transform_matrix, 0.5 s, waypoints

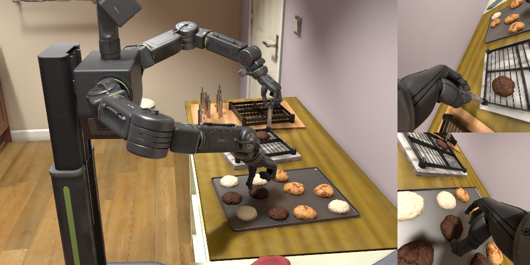R 503 -238 903, 1 -1 -100, 78 63 0, 42, tips 13 2 100, 13 77 100, 5 37 62, -8 34 55, -17 33 50. L 598 198 988, 0 0 -100, -83 55 0, 9, tips 12 -28 104, 19 -47 105, 5 -52 105, -9 -36 47, -18 -35 43. Camera 319 -1362 1551, 0 92 -39, 100 -1 -1
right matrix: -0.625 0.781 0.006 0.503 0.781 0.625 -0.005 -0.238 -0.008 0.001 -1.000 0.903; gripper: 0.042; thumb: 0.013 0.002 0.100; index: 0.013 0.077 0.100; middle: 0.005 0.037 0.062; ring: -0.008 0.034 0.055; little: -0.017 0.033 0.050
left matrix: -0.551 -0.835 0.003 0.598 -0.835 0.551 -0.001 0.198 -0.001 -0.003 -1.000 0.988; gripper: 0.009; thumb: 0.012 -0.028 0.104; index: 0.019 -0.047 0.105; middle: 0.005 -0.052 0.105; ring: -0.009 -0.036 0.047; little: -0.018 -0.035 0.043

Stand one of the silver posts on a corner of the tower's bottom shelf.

right matrix: -0.625 0.781 0.000 0.503 0.781 0.625 -0.002 -0.236 -0.002 -0.001 -1.000 0.901; gripper: 0.043; thumb: 0.013 0.002 0.099; middle: 0.005 0.037 0.061; ring: -0.008 0.034 0.056; little: -0.018 0.033 0.049
left matrix: -0.551 -0.835 0.008 0.597 -0.835 0.551 -0.004 0.199 -0.001 -0.009 -1.000 0.987; gripper: 0.000; thumb: 0.011 -0.036 0.101; index: 0.019 -0.046 0.105; middle: 0.005 -0.045 0.102; ring: -0.009 -0.036 0.046; little: -0.018 -0.034 0.043
